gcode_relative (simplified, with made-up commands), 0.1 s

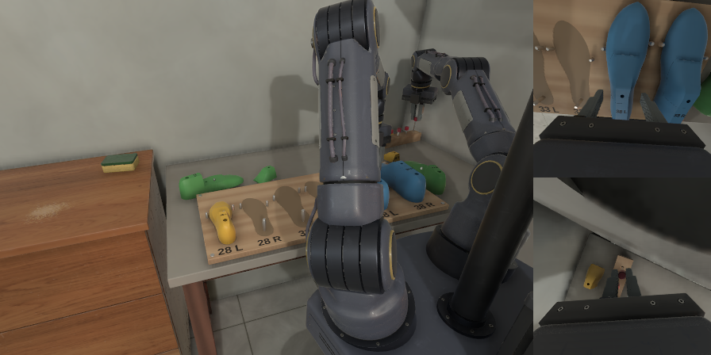R 593 -583 100, 7 -20 -98, -94 -34 0, 13. L 365 -116 95, -10 2 -100, -18 -98 0, 67. Base. Camera -195 458 499, 79 -38 -49, -45 -89 -3

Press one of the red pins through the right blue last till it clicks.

T1 G91 G1 X-4.9 Y7.0 Z16.9 A0.0 B0.0 C1.5 S0.0
T2 G91 G1 X4.7 Y-2.2 Z6.8 A-0.2 B-0.2 C0.2 S67.2
